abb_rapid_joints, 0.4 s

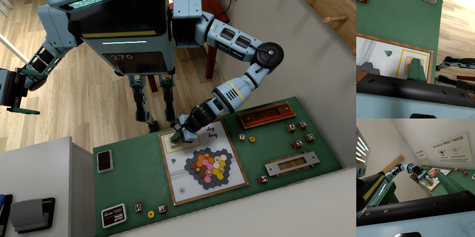R joints 45 52 9 120 -51 69 -13, 396 -236 381, 17 98 -7, 91 -18 -38, 110. L joints 101 63 -102 118 -85 37 -29, 435 175 61, 16 -62 -77, -97 -26 1, 0. Torso joints 459. Base. Camera 727 242 847, -45 -5 -89, -1 100 -6
T_ROB_R: MoveAbsJ [45.2,51.7,8.6,120.2,-50.9,69.0,-12.6], vmax, fine, tool0;
T_ROB_R: g_MoveTo 110.0;
T_ROB_L: MoveAbsJ [100.9,63.0,-102.4,118.1,-84.6,37.2,-28.7], vmax, fine, tool0;
T_ROB_L: g_MoveTo 0.0;
Set_torso [458.8];
Set_base [0.0,0.0,0.0];

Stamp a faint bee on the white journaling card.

T_ROB_R: MoveAbsJ [45.2,51.7,8.5,120.2,-51.0,69.0,-12.6], vmax, fine, tool0;
T_ROB_L: MoveAbsJ [99.8,62.6,-102.7,117.3,-85.1,36.3,-29.2], vmax, fine, tool0;
